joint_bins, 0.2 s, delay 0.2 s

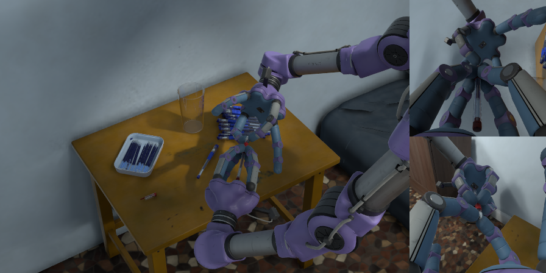R joints 31 4 32 121 -124 53, 542 -48 230, -21 96 -16, 77 6 -63, 2, tips 0 -11 162, 121 0 175, 0 11 162, -121 0 174. L joints 17 -2 32 143 -105 -61, 532 -11 224, 25 -94 25, -56 -35 -75, 4, tips 0 11 178, 11 0 179, 0 -12 178, -12 0 178. Camera -64 1067 1420, 41 -61 -68, -85 -53 -3

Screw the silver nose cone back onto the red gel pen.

128 128 128 128 128 128 18 128 127 128 130 128 127 128 129 128 126 128 127 128 128 128 128 128 128 0 128 128 128 128 128 128 128 128 128 128 128 128
